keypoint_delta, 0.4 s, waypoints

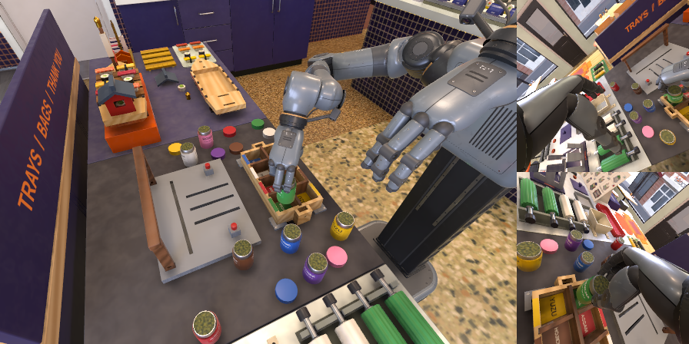R 76 482 425, 0 100 0, -36 0 -93, 37, tips 16 18 123, 26 72 125, 6 72 125, -13 42 57. L 214 245 266, 0 100 0, 91 0 43, 96, tips 17 13 122, 29 -106 123, 6 -107 125, -18 -107 121. Base. Camera 620, 0 73 69, 100 -1 0

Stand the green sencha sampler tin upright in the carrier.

R502504502490500484500499512t503526494i499487497m500488496r500500500 L500500500 B500500500
